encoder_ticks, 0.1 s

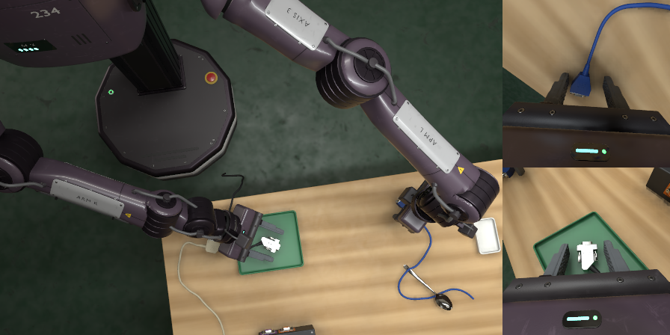R joints 46 -10 -81 52 -15 -19 -130, 516 304 19, 40 69 -60, 87 -50 0, 55. L joints 61 52 -58 20 -75 -14 -87, 478 624 12, 1 1 -100, 67 -74 0, 54. Torso joints 755. Camera 445 273 1025, -11 1 -99, 14 99 -1
2575,1929,1123,2642,1883,1836,568,55,2740,2642,1391,2270,1198,1893,1053,54,755

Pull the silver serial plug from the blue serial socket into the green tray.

2575,1929,1124,2640,1882,1836,568,55,2741,2640,1390,2267,1199,1893,1052,54,755
